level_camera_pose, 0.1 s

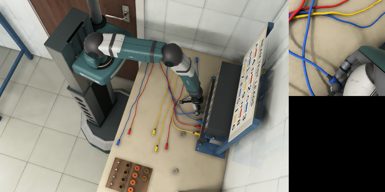R 309 1566 523, 16 74 -65, 22 61 76, 2, tips 16 34 107, 19 58 109, 6 45 62. Base. Camera 2420, 0 93 38, 100 1 0
R577891381516574435522561576002t500500500i500500500m500500500 B500500500

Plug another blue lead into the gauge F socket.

R577891381516574435523561576000t503508496i502490495
